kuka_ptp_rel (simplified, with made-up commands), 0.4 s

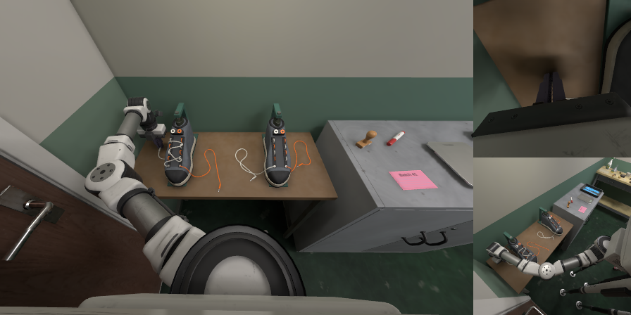R joints -62 85 88 53 96 88 8, 790 393 21, 0 1 -100, 2 -100 -1, 5. Torso joints 609. Base. Camera 247 1 595, 63 1 -77, 1 -100 0

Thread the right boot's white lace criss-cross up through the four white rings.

PTP_REL {A1 1.52, A2 -0.33, A3 0.19, A4 -2.54, A5 0.01, A6 -0.32, A7 1.17}
GRIP(19.8)
